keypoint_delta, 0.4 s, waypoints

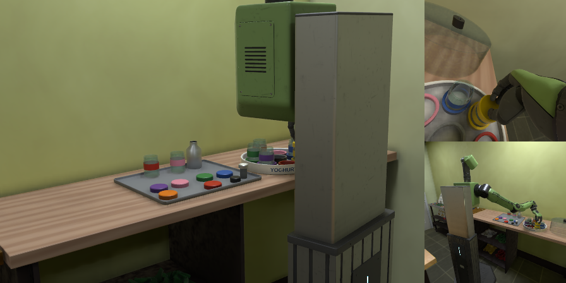R 317 388 1843, 0 100 1, 99 0 12, 17, tips 16 33 123, 23 64 125, 6 65 124, -10 40 64. Base. Camera 496, -1 21 98, 100 3 0

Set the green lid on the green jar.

R464485486450500485549500512t499473501i501525501m500523501r500500502 B500500500
